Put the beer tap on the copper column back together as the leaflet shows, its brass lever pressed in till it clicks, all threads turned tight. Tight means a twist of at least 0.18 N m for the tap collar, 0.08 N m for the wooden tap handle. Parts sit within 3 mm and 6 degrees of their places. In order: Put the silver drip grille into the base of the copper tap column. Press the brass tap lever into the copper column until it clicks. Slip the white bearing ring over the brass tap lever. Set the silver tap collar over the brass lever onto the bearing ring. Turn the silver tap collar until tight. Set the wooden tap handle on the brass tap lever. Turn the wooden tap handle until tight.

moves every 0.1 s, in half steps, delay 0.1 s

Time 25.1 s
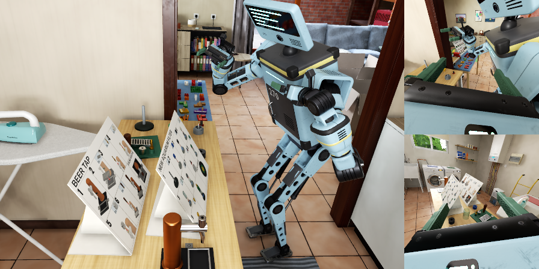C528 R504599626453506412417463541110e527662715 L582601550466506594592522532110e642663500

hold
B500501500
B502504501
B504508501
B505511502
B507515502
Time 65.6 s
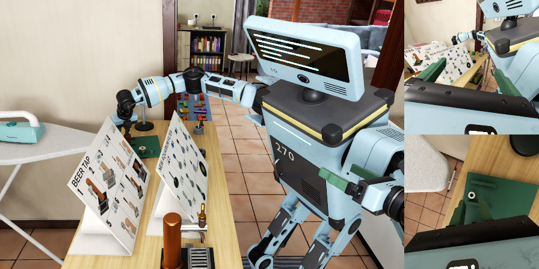C528 R407683575479594527579500561029e491612580 L581601404448506585584522549110e649663366

hold
R500500500
hold
R498504499
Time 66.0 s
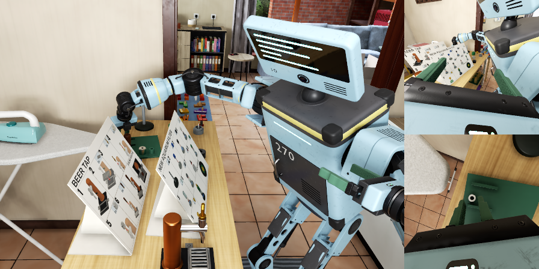C528 R407683575479594527579500561029e491612580 L582601404448506585584522549110e649663366

R497520503
R493536509498500499500
R491540510
R492534508
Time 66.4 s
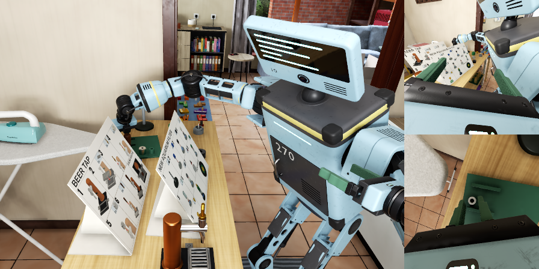C528 R405690577479594527579500562029e489616578 L581601404448506585584522549110e649663366

R496518505
hold
R500500500
R500500500500500500481
hold
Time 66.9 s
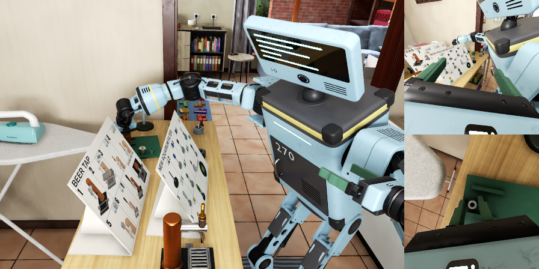C528 R405692578479594527579500562029e489617577 L582601404448506585584522549110e649663366

hold
R500500500
hold
hold
R501480496
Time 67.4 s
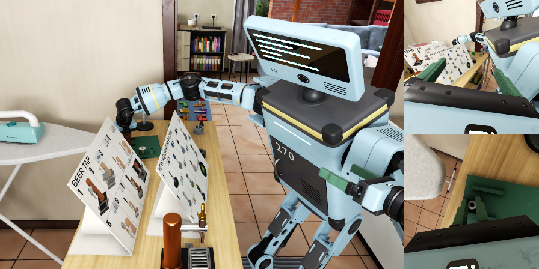C528 R405692578479594526579500562019e489617577 L581601404448506585584522549110e649663366

R504456493
R508436486500496500500
R511428474500490500500
R517418461500482500500e518456526
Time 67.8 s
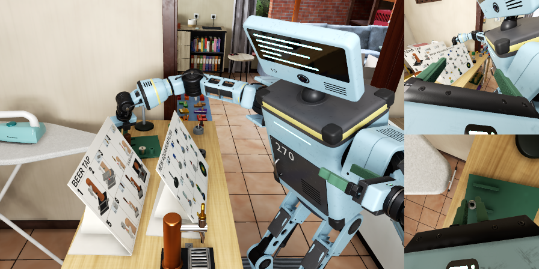C528 R407677573477594525575501566019e491611581 L581601404448506585584522549110e649663366

R525414449500478500500e520456526
R535420435501478498500e517470521
R539430426501476498500e512478516
R543438421501476498500e509480511
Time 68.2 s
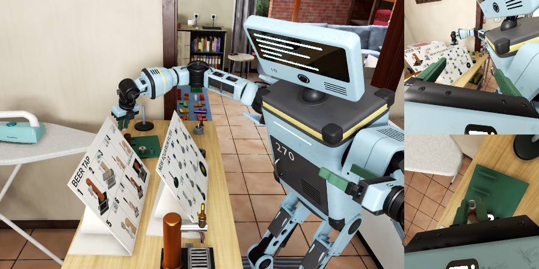C528 R414662560473594522564500577019e495604586 L582601404448506585584522549110e649663366

R546444415501476498500e506480502
R547448413500476500500e500478494
R547450411498476499500e498480491
R549452412499476498500e494478484
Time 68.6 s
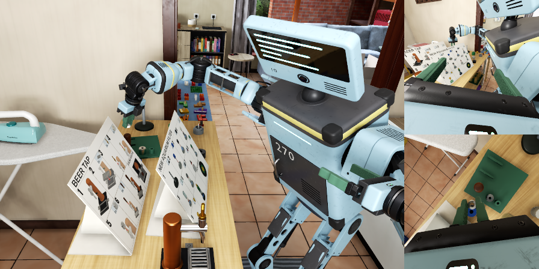C528 R424650542470594517549500587019e496599586 L581601404448506585584521549110e649663366

R550452410501476498500e492474477
R548456410500476500500e491470473
R550458410501476498500
R550454410499476498500
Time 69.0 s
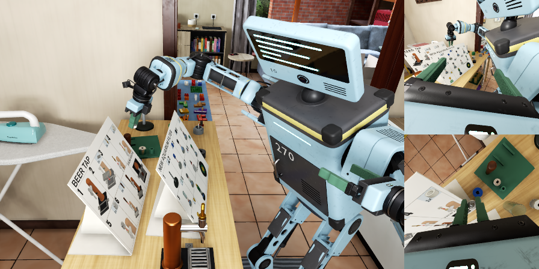C528 R436638519467594510530500595019e494593580 L582601404448506585584522549110e649663366

R550458410501478498500
R550458410500478500500
R552460411498476499500
R552460411498476499500e492464446
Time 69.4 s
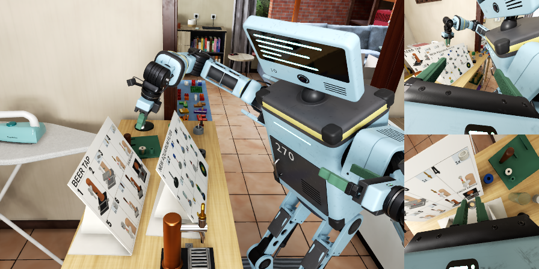C528 R448629499466594504512500599019e491587571 L581601404448506585584522549110e649663366

R552462409500476500500e493464442
R552464409500476500500e496466441
R554470409501476498500e497470437
R555472407498476499500e500470434
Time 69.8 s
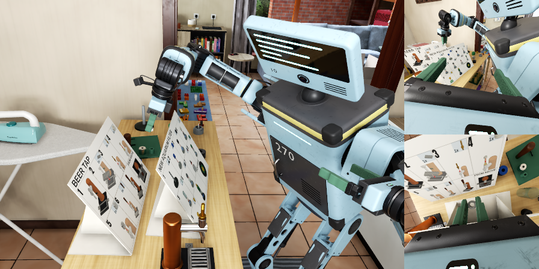C528 R458622481466594499496499600019e490579557 L581601404448506585584522549110e649663366

R557474408498476499500
R559478408500476500500
R561484407500476500500
R563492408500476500500
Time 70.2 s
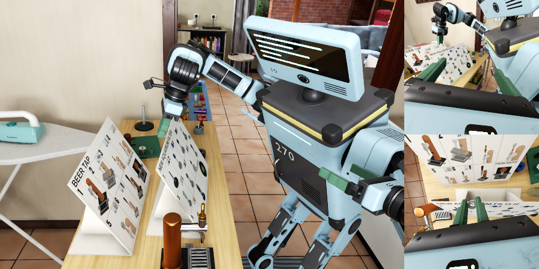C528 R471617461467594493478499598019e491574541 L581601404448506585584522549110e649663366

R563498408498476499500
R563504408498476499500e513492423
R563508408500476500500e520490420
R563514408500476500500
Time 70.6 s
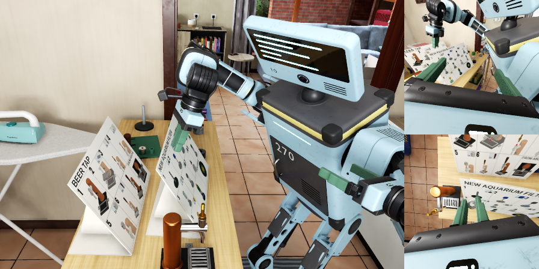C528 R486618440469594487461499592019e494572524 L581601404448506585584522549110e649663366

R561520409498476499500
R559528408498476499500
R556532412498478499500
R551534421500480500500
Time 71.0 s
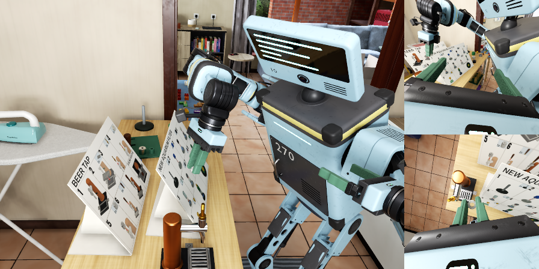C528 R499623420472594482445500583019e499576506 L581601404448506585584522549110e649663366

R543532433500484500500
R529532454
R515528477498498499500
R506518493
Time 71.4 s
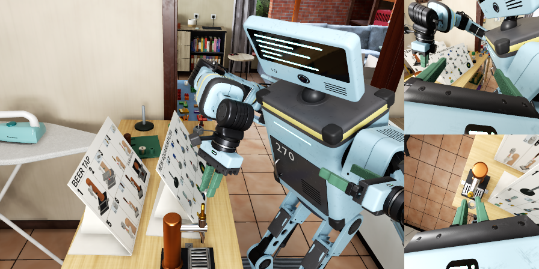C528 R506630410474594480439500579019e503580496 L582601404448506585584522549110e649663366

R500504500
hold
hold
R488502490499500502500
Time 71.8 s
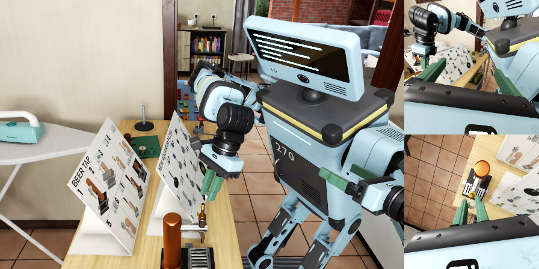C528 R506631409474594480439500579019e503580496 L582601404448506585584522549110e649663366

R478504483498500501500
R481510484
R490514491
R497516497
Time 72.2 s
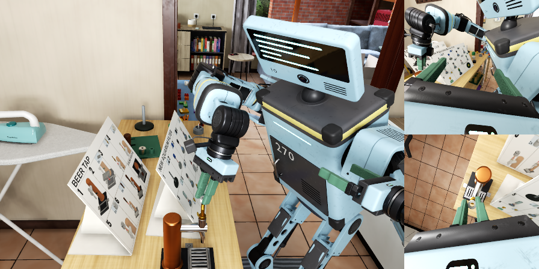C528 R502633407473594479439501579019e503582494 L581601404448506585584522549110e649663366

R500516500
hold
hold
R500500500
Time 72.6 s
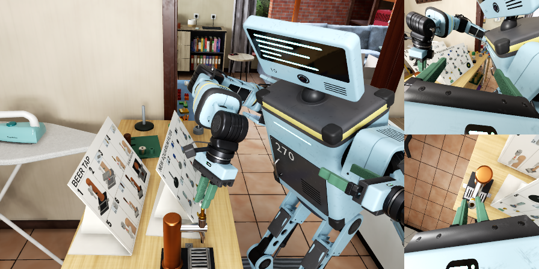C528 R502635407473594479439501579019e502583494 L581601404448506585584522549110e649663366

hold
R500502500
R500514500
R500528500
R500534500
R500532500
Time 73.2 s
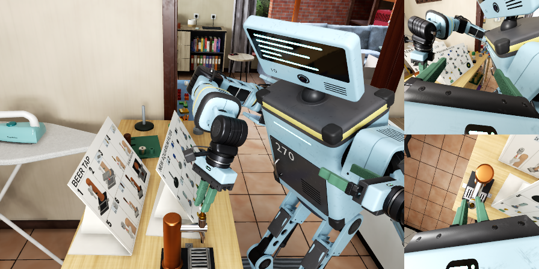C528 R502640406473594479439501579019e501585494 L581601404448506585584522549110e649663366

R500524500
R500516500
R500508500
hold
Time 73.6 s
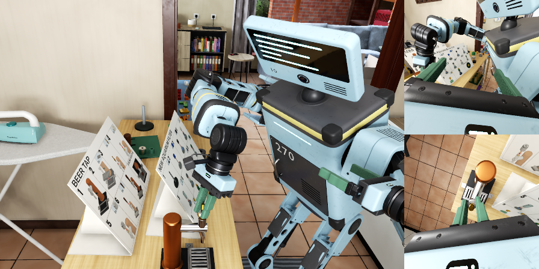C528 R502644406473594479439501579019e501587493 L581601404448506585584522549110e649663366

hold
R500500500500500500511
hold
hold
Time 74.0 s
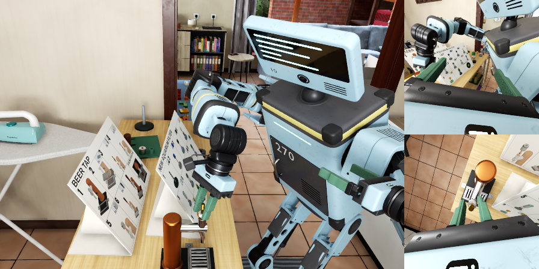C528 R502644406473594479439501579030e501587493 L581601404448506585584522549110e649663366

hold
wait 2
R500476500
R497450503e510468507
R488430520e502462521
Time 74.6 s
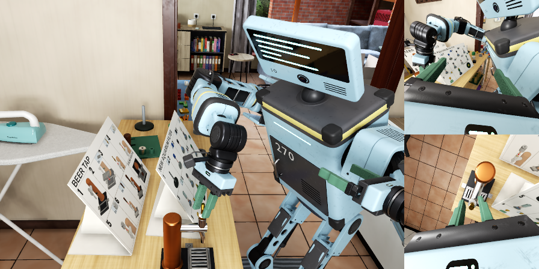C528 R502639407473594479439501579030e502584494 L581601404448506585584522549110e649663366

R475422539502500499521e491466539
R458432561503500497500e480470559
R447452579504500495500
R442466588504500495500
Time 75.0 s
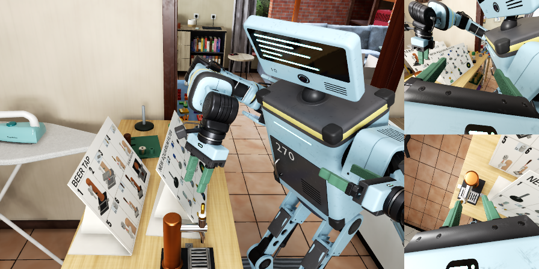C528 R494624419475595480439500579051e497578506 L581601404448506585584521550110e649664366

R440472589504500495500
R438478589505500495500
R440482589505500495500
R439484591505500495500
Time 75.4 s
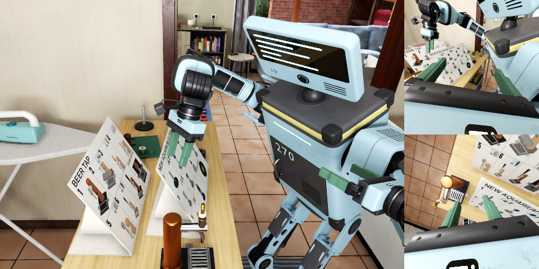C528 R480619439478596483439500579051e491578525 L582601404448506585584522550110e649663366

R437488591504500495500
R439494591504500495500e489508576
R443502594505500495500
R447508595505500495500
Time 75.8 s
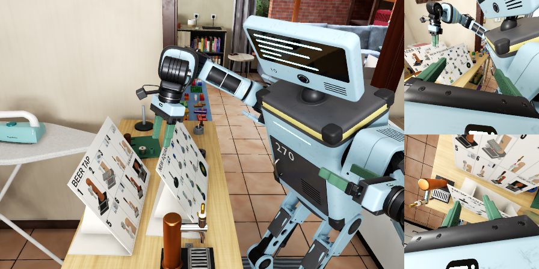C528 R467617460482597486438500579051e488580542 L581601404448506585584522549110e649663367

R450518596504502495500
R452524597504502495500
R457530596505500495500
R461536595505500495500e507526566
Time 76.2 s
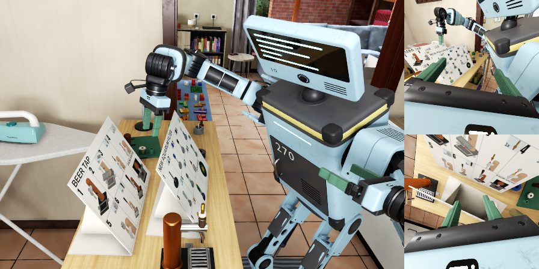C528 R456623481486598489439500579051e488587559 L581601404448506585584522550110e649663367

R464542594504500495500e510528567
R465546594504500495500e513530566
R469550595504500495500
R472554592504500495500
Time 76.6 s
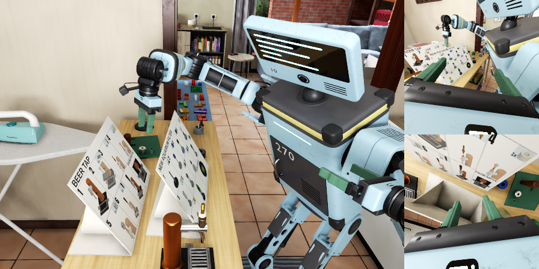C528 R449633502490599491439501579051e490593574 L582601404448506585584522550110e649663367

R473558590505500495500
R475558589505500495500
R475560589504500495500
R475562589504500495500
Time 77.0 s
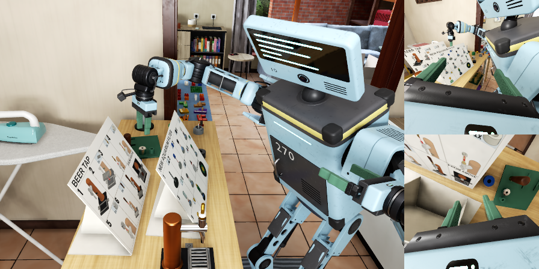C528 R443646522494600494439501579051e494602585 L581601404448506585584522550110e649663367

R475564589505502497500
R476564587503500497500
R477568583504500495500
R480574580504500495500
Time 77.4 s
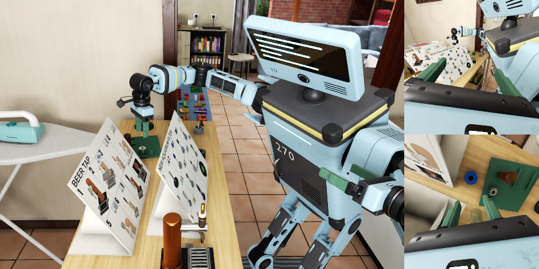C528 R437660542497600497439501579051e499608592 L582601404448506585584522550110e649663367

R482576574505500497500e510516515
R485574562505500497500e506510508
R489568547
R494556528
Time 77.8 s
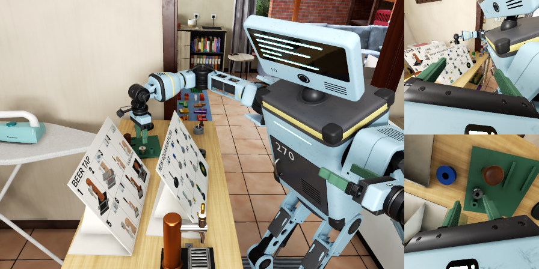C528 R434677555500600500439500579051e500612594 L582601404448506585584522550110e649663367

R496540513500502500500
R498520506
R500506500500500500500
hold
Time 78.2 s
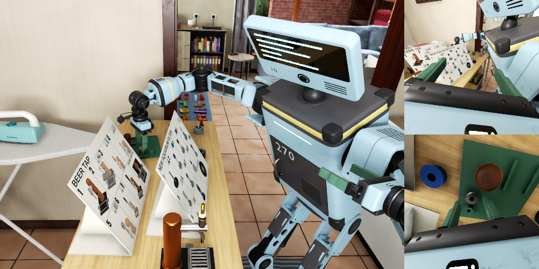C528 R434682557500600500439500579051e500613594 L581601404448506585584522549110e649663367

hold
R499518502
R501534502499500502500
R502536501
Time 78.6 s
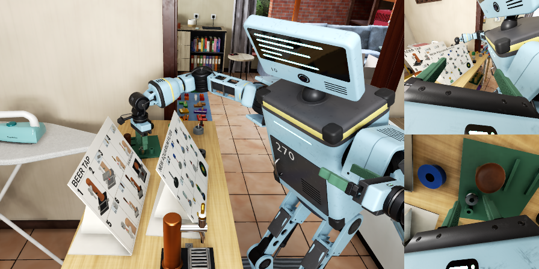C528 R434687557499600500439500579051e500614594 L581601404448506585584522549110e649663367

R500530500
R498518499
hold
hold
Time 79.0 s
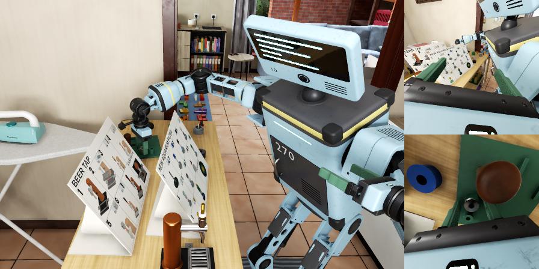C528 R434690557499600500439500579051e499615593 L581601404448506585584522549110e649663367

R500498500500500500472
hold
hold
hold
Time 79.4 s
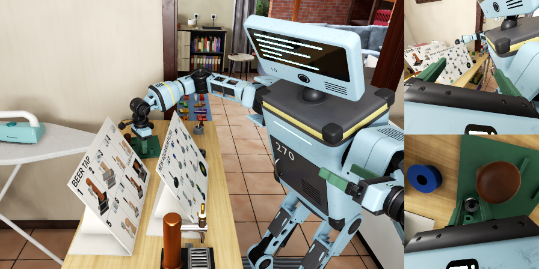C528 R434690557499600500439500579032e499615593 L581601404448506585584522549110e649663367

hold
hold
R501480498
R502458494
R502442484
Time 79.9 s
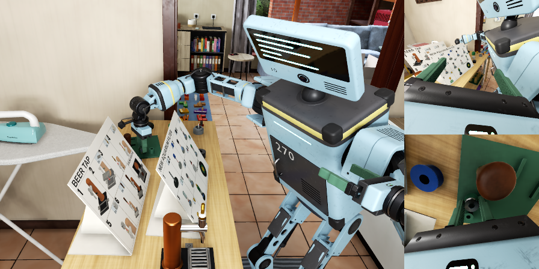C528 R434686557499600500439500579032e500614594 L581601404448506585584522549110e649663367

R503434474
R504420462
R506410456
R508408450e486468482
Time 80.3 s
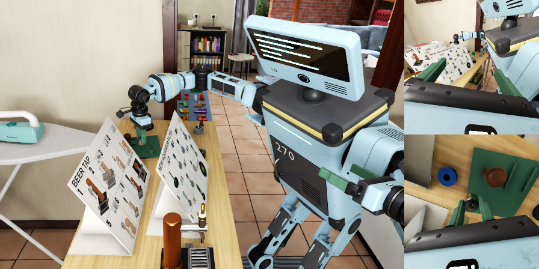C528 R435669549499600499439500579032e499610593 L581601404448506585584522549110e649663367

R509410444e486464477
R515414440
R522420436
R528426429500492500500
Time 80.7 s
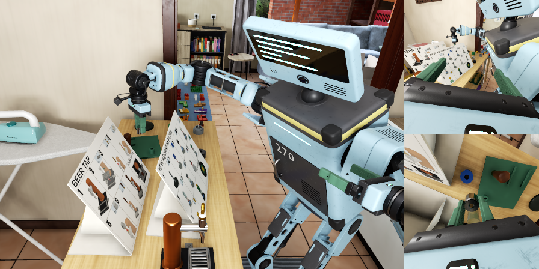C528 R438650536499600499439500580032e496603587 L581601404448506585584522549110e649663366

R532432424500482500500
R534438422501476498500
R537440421501474498500
R539444420500474500500e486462454
